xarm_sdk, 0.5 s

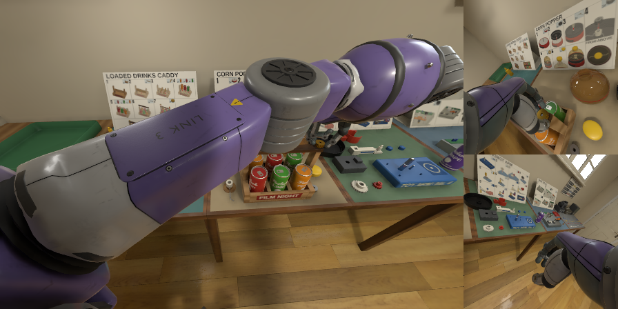R 408 -400 268, 0 0 -100, 94 -34 0, 22, tips 15 28 125, 23 65 125, 6 65 125, -10 40 66. L 604 -16 200, 0 0 -100, -10 -99 0, 22, tips 15 -28 125, 24 -65 125, 7 -64 126, -10 -40 66. Base. Head 29 44. Camera 174 40 483, 63 35 -69, 49 -87 0
right.set_servo_cartesian([408.2, -400.0, 268.2, 180.0, 0.2, 70.0])
right.set_gripper_position(191)
right.move_thumb(15.2, 28.4, 124.6)
right.move_index(23.4, 65.0, 125.3)
right.move_middle(6.4, 65.1, 125.3)
right.move_ring(-9.9, 39.9, 65.7)
left.set_servo_cartesian([604.3, -16.4, 199.7, 179.8, -0.2, -5.8])
left.set_gripper_position(193)
left.move_thumb(15.2, -27.8, 124.6)
left.move_index(23.7, -65.1, 125.1)
left.move_middle(6.6, -64.1, 125.6)
left.move_ring(-10.1, -40.0, 65.7)
base.move(0.0, 0.0, 0.0)
head.move(29.0, 43.9)

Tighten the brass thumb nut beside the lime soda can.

right.set_servo_cartesian([408.2, -399.8, 268.2, 180.0, 0.2, 70.0])
right.move_thumb(15.1, 28.5, 124.6)
right.move_index(23.5, 65.8, 125.8)
right.move_middle(6.4, 64.8, 125.2)
right.move_ring(-9.9, 39.9, 65.8)
left.set_servo_cartesian([604.3, -16.0, 198.7, 179.9, -0.2, -18.5])
left.set_gripper_position(147)
left.move_thumb(15.2, -30.7, 123.7)
left.move_index(23.8, -60.2, 124.9)
left.move_middle(5.9, -61.0, 124.8)
left.move_ring(-10.1, -40.0, 65.8)
base.move(0.0, 0.1, 0.0)
